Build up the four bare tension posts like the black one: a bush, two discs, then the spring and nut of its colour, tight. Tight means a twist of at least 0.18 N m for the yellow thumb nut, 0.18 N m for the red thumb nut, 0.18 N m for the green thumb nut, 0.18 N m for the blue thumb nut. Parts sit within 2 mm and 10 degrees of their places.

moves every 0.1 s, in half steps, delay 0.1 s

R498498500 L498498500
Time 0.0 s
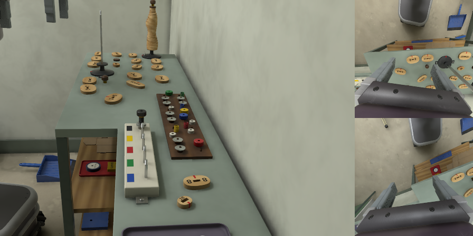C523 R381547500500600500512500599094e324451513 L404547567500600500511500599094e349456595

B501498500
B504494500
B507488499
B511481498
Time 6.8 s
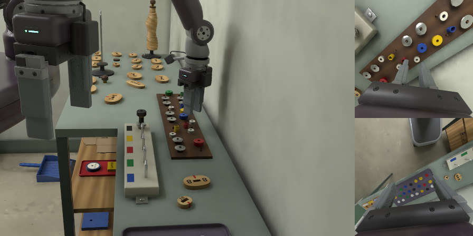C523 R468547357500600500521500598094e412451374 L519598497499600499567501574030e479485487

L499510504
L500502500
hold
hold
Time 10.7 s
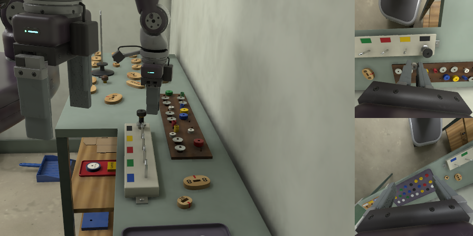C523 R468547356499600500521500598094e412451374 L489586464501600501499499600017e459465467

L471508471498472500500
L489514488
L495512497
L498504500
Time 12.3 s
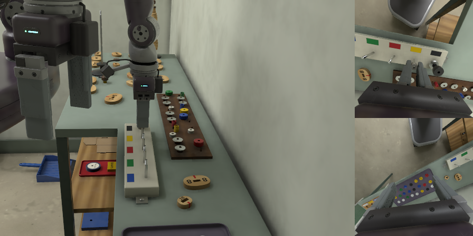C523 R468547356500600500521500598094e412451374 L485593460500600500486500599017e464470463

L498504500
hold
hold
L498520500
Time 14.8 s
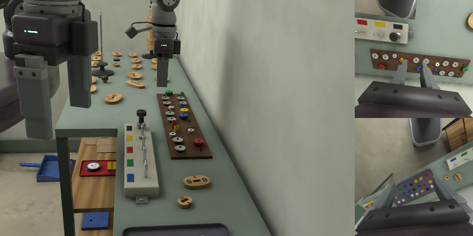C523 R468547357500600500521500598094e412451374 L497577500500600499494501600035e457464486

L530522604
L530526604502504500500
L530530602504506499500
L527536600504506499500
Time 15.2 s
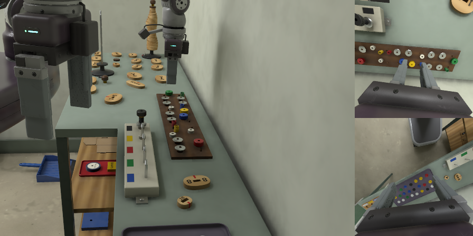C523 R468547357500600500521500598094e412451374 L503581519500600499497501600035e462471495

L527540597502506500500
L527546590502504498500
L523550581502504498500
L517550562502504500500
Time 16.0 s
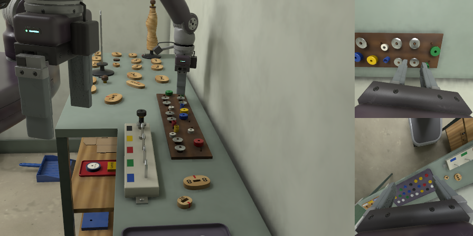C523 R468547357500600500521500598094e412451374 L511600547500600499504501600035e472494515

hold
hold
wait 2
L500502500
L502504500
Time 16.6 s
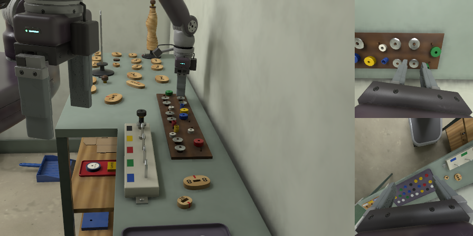C523 R468547357500600500521500598094e412451374 L511600547500600500504500600035e472495515

L502512500
L500516500
L498518498
L498512498
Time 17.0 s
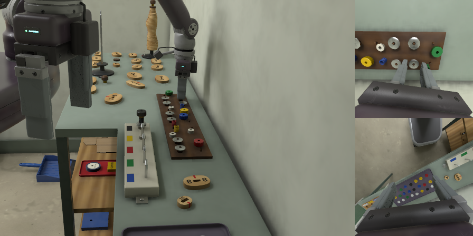C523 R468547357500600500521500598094e412451374 L512604547500600500504501600035e473498516

L498506498
hold
hold
L498496498502500500489
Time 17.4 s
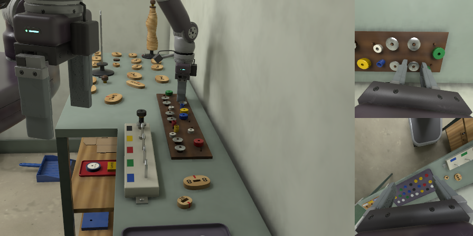C523 R468547357500600500521500598094e412451374 L511605547500600500504500600035e473499516

hold
hold
hold
L498498498500500498497
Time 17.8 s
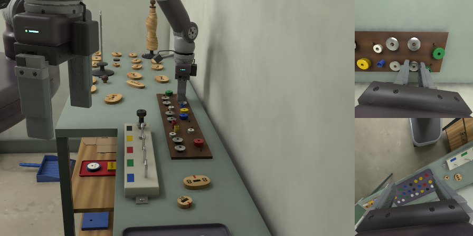C523 R468547357500600500521500598094e412451374 L511605547500600500504500600026e473498516

hold
hold
L497474497
L493452487
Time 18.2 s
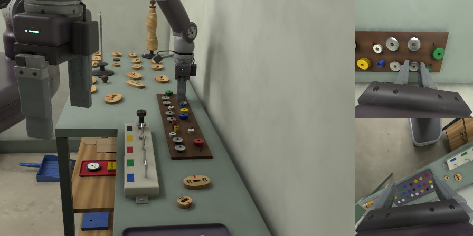C523 R468547357499600500521500598094e412451374 L511604547501600500504500600026e473497516

L484446452500498500500
L472458416500494502500
L465464395500494502500
L465470391498494500500
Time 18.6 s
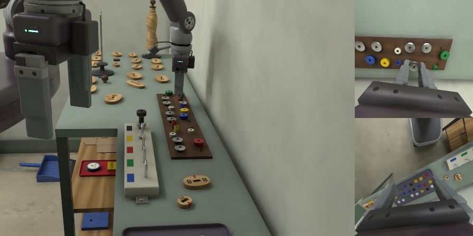C523 R468547357499600500521500598094e412451374 L507595532500600501501499600026e470484506

L465474391498494500500
Re500502500 L464478389498494500500e489450441
L464480389498494500500
L464480389498494500500
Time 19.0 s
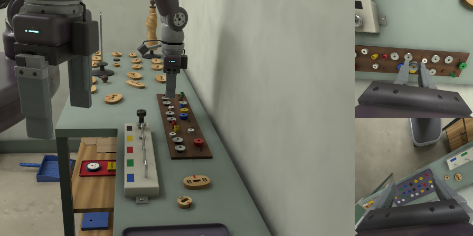C523 R468547357499600500521500598094e412451374 L500590509501600501497499600026e467474494

L464482387498494500500
L462484389498494502500
L464486389498494502500
L464488389498494500500
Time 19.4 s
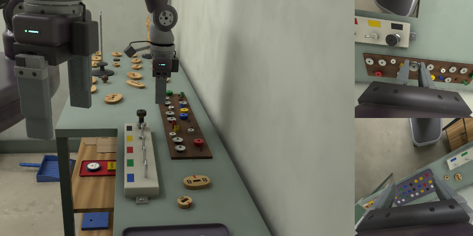C523 R468547357499600500521500598094e412451374 L494587486500600501492499600026e463467480

L465492391498494500500
L466496397498494500500
L472506414498494500500
L480514433498494500500
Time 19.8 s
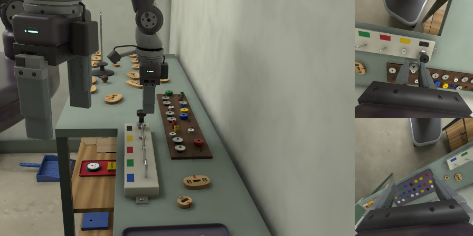C523 R468547356500600500521500598094e412451374 L487587466500600501488499599026e460465467

L488520462
L495522485
L497514497
hold
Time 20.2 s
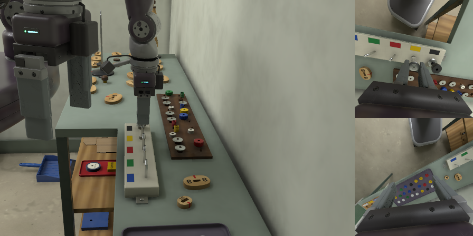C523 R468547356500600500521500598094e412451374 L486591460500600500486499599026e462468464

hold
hold
hold
hold
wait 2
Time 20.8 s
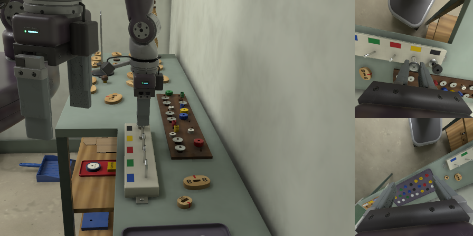C523 R468547356500600500521500598094e412451374 L486591460500600500486500599026e462468464

L500504500
L500510500
L498516500
L496518501
L498518500
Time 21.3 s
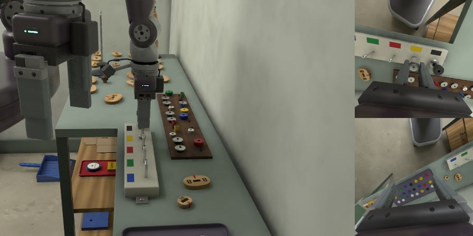C523 R468547356500600500521500598094e412451374 L486593460500600500486500599026e465470463

L500512500
hold
L498500500
hold
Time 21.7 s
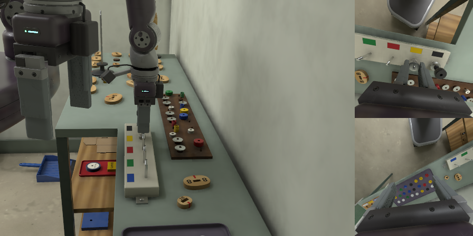C523 R468547356500600500521500598094e412451374 L486596460500600500486500599026e466472463

hold
L498512500
L498526500
L498524500
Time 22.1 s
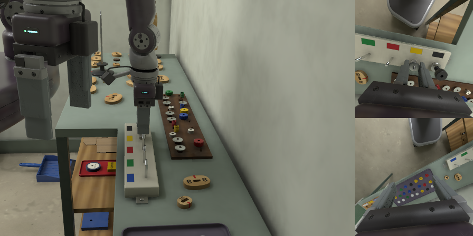C523 R468547356500600500521500598094e412451374 L486598460500600500486500599026e467472463

L498516500500500500511
hold
hold
hold
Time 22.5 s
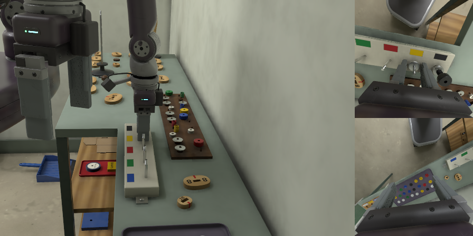C523 R468547356500600500521500598094e412451374 L486601460500600500486500599037e470476463

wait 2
L498478500
L498454502
L501426512
L501414526
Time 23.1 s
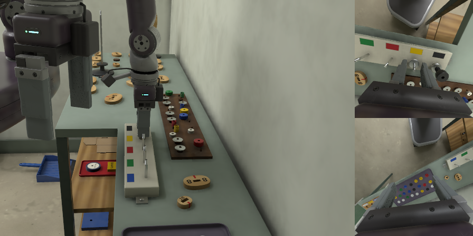C523 R468547356499600500521500598094e412451374 L486595461500600500486500599037e463469464

L506430556
L512458585500500500500
L516482605
L517496609
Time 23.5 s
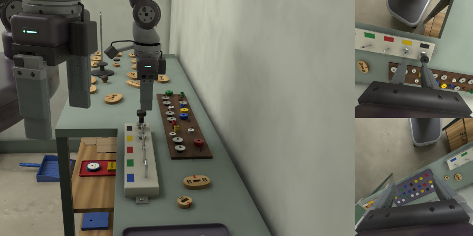C523 R468547356500600500521500598094e412451374 L488582474501600499487501599037e456463474

L515506609
L515512609
L513518608
L515522607502500500500
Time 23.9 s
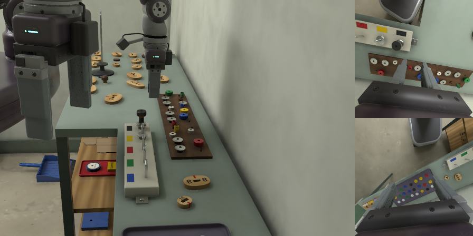C523 R468547356500600500521500598094e412451374 L491584496500600499487501599037e459466487

L515524607
L515526607
L514528605
L514530603
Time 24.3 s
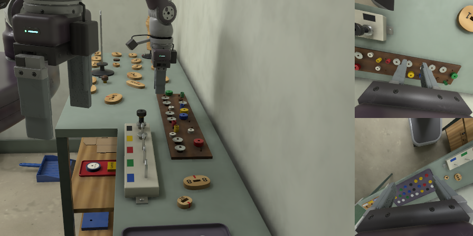C523 R468547357500600500521500598094e412451374 L494589518500600499487501599037e463474501

L513532599
L511532592
L510530576
L508526558
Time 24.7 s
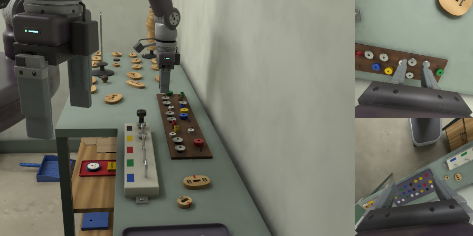C523 R468547357500600500521500598094e412451374 L497595538500600499487501599037e465484512

L504524536
L501520516
L498512502
hold
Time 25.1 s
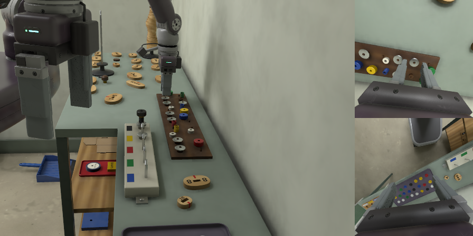C523 R468547357500600500521500598094e412451374 L498600545500600500487500599037e466488516

hold
hold
hold
L498508500
L498520500
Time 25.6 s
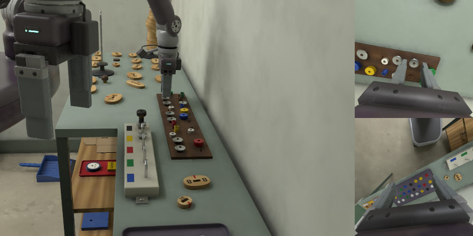C523 R468547357500600500521500598094e412451374 L498601545500600500487500599037e466489516

L498520498
L498514498
hold
hold
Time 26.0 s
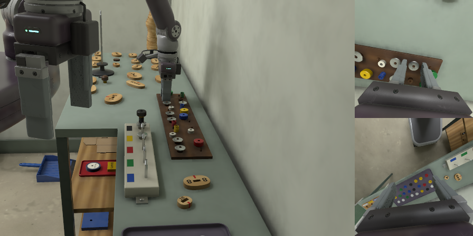C523 R468547357500600500521500598094e412451374 L498605545500600500487500599037e467491517

hold
L498498498500500500487
hold
hold
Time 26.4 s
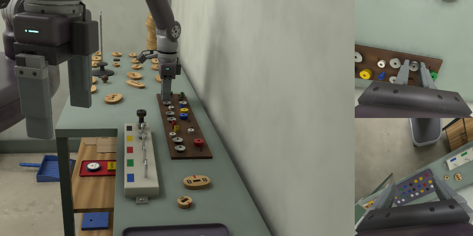C523 R468547357500600500521500598094e412451374 L498605545500600500487500599026e467492517

hold
L498498498500500500496
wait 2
L500476498
L498454490
L491444459
L486448423
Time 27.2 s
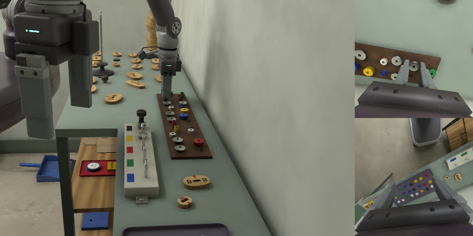C523 R468547357499600500521500598094e412451374 L498599544500600500487500599026e465485513

L483458399
L481468392
L481478390
L481482392
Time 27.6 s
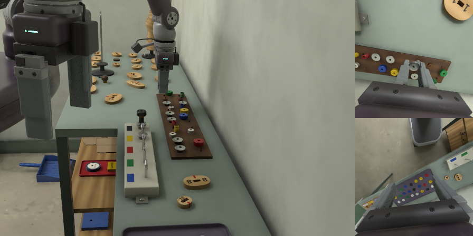C523 R468547357499600500521500598094e412451374 L495591523500600501486499599026e463475500

L481484390
L481486390
L480488388
L481490390
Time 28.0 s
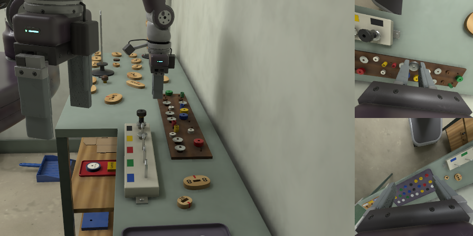C523 R468547357499600500521500598094e412451374 L491589500500600501487499599026e462469487

L481490390
L480492388
L481496392498500500500
L483498399
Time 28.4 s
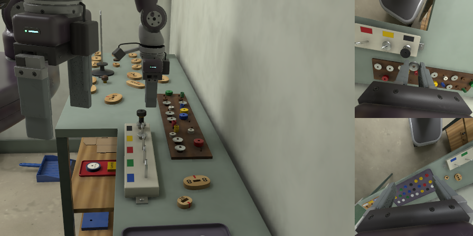C523 R468547357499600500521500598094e412451374 L488587477500600501487499599026e460466473

L486502417
L488506433
Re500502500 L492512461e515506474
L496516482
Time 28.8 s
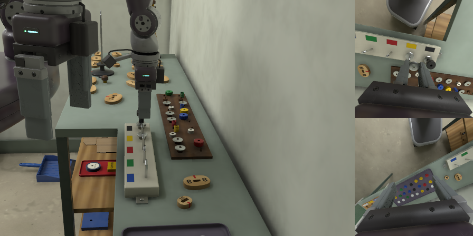C523 R468547356500600500521500598094e412451374 L486588463500600501487499599026e459466465

L499514496
hold
hold
hold
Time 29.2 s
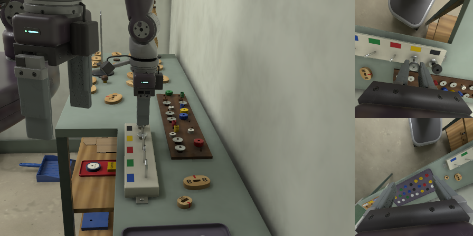C523 R468547356500600500521500598094e412452374 L486590460500600500487500599026e462467464

hold
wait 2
L498502500
L498508500
L498514500
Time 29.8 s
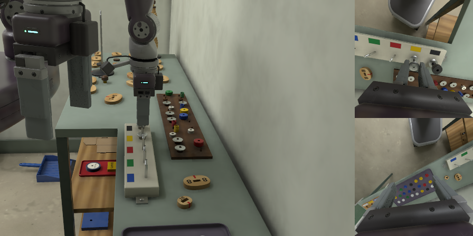C523 R468547356500600500521500598094e412452374 L486591460500600500487500599026e463468464

L498518500
L500518500
L498512500
L498506500
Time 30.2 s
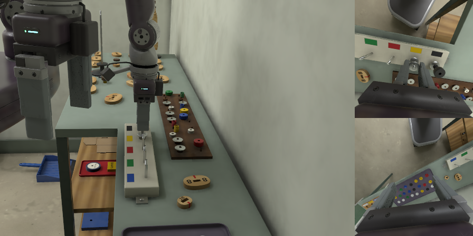C523 R468547356500600500521500598094e412452374 L486595460500600500487500599026e466471463

hold
hold
hold
L498508500
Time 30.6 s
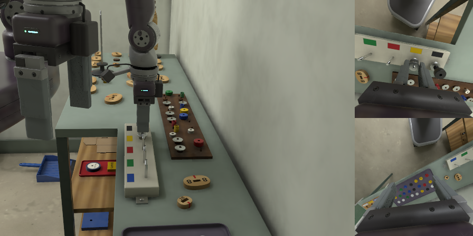C523 R468547356500600500521500598094e412452374 L486595460500600500487500599026e466471463

L498518500
L498520500
L498512500500500500510
L498504500
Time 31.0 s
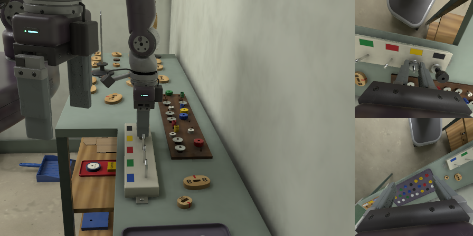C523 R468547356500600500521500598094e412452374 L486599460500600500486500599035e469474463

L498500500
hold
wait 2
L498478500
L501456504
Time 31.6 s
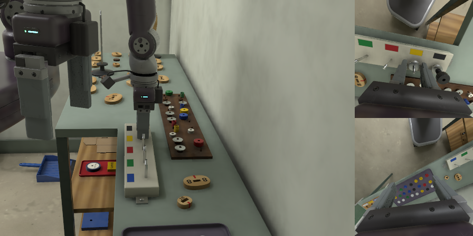C523 R468547356500600500521500598094e412452374 L486599460500600500487500599036e468473463

L516438517500504498500
L534438536500510500486
L552468554500512500500
L566506568500512500500
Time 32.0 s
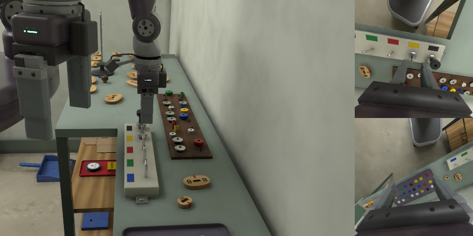C523 R468547356500600500521500598094e412452374 L490587465500600500491500600022e463467469

L568532569500512500500
L563542564502512500500
L550544551502512500500
L535540538502510498500
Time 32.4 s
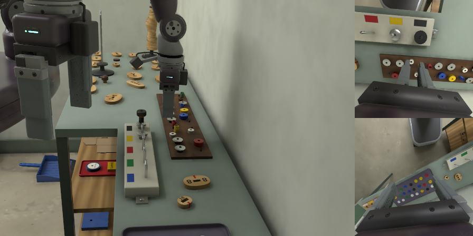C523 R468547357500600500521500598094e412452374 L502593478500600499498501600022e470473475

L519532523502506498500
L506524509
L502512502
hold
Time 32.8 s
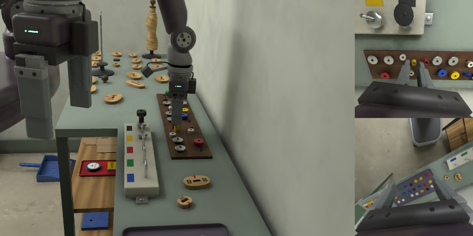C523 R468547357500600500521500598094e412452374 L507600483500600500503500600022e476480479

hold
hold
hold
L498508500
L500516500
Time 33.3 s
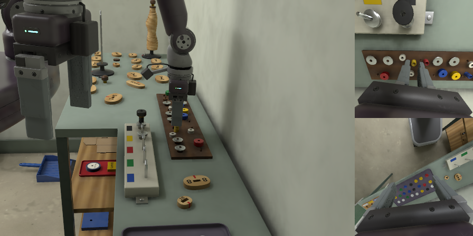C523 R468547357500600500521500598094e412452374 L508601483500600500503500600022e477481479

L500516500
L500510500
hold
hold
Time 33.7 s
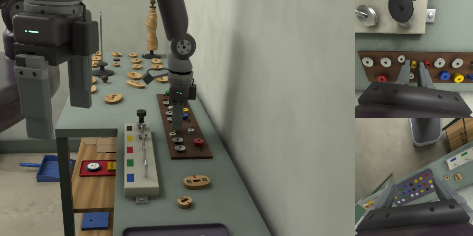C523 R468547357500600500521500598094e412452374 L508604483500600500503500600022e478483479

L496498499500502500487
hold
L498498500500500500500
hold
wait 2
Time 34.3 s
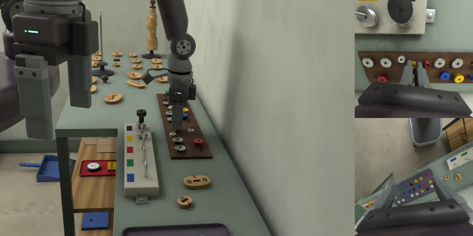C523 R468547357500600500521500598094e412452374 L508603483500600500504500600013e478483479

L498480498
L495462495
L477446478500496500500
L456440458500490500500
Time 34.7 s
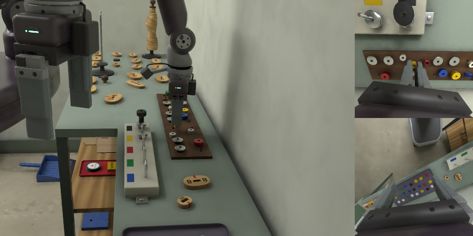C523 R468547357499600500521500598094e412452374 L507599482501600500503500600013e476480478

L443444443500488500500
L435452436500488502500
L436462438498488502500
L439470441498488502500
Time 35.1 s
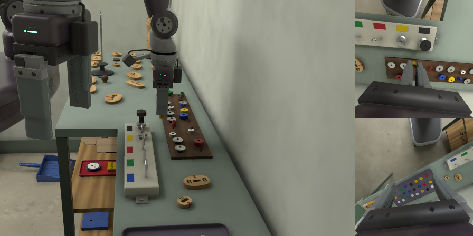C523 R468547356499600500521500598094e412452374 L494587469501600501494499600013e463467469

L449484452498488500500
L462496463498488500500
L477508478
L490512492
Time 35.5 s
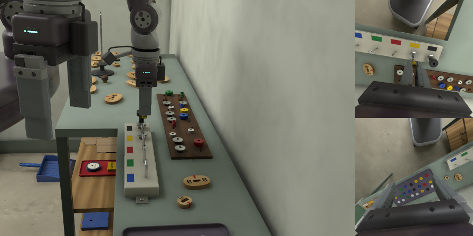C523 R468547356500600500521500598094e412452374 L486585461501600500487500599013e458464465

L498510498
hold
hold
hold
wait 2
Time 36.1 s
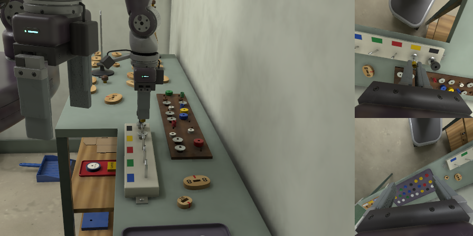C523 R468547356500600500521500598094e412452374 L486587460500600500486500599013e459465464

hold
L498504500
L498510500
L498516500
L498518500
L498516500
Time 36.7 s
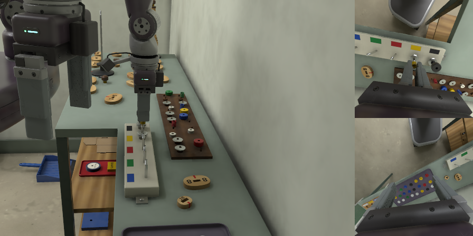C523 R468547356500600500521500598094e412452374 L486590460500600500486500599013e462468464

L498512500
L498506500
hold
hold
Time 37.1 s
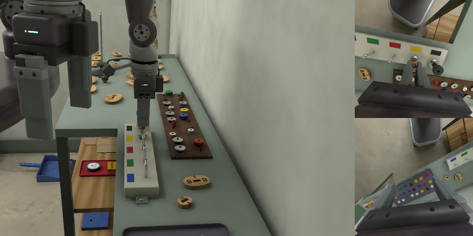C523 R468547356500600500521500598094e412452374 L486592460500600500486500599013e463469464

L498506500
L498514502
L498514502
L498510500500500500510
